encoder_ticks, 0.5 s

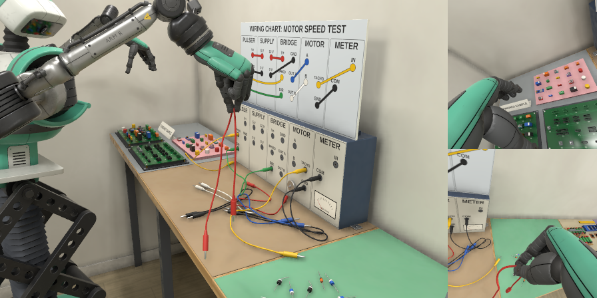R joints 97 133 -61 104 92 -80 32, 217 -659 359, 21 15 -97, 57 -82 0, 0, tips 14 40 126, 17 51 126, 7 45 62, -10 43 56, -22 42 51. L joints 99 41 -62 108 66 -100 59, 512 113 353, 0 0 -100, -100 0 0, 96, tips 15 12 123, 21 -106 124, 4 -106 125, -13 -107 122, -28 -104 102. Torso joints 252. Base. Camera -320 -1164 510, 67 67 -31, 70 -71 -1
3148,3561,1357,3229,3092,1143,2412,0,14,40,126,17,51,126,7,45,62,-10,43,56,-22,42,51,3172,2509,1341,3273,2800,906,2714,96,15,12,123,21,-106,124,4,-106,125,-13,-107,122,-28,-104,102,252,0,0,2048

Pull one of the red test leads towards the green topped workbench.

3155,3515,1395,3258,3157,1115,2377,0,17,62,118,21,32,117,7,45,62,-10,44,56,-22,42,51,3172,2509,1341,3273,2800,906,2714,96,15,12,123,21,-106,124,4,-106,125,-13,-107,122,-28,-104,102,252,0,0,2048
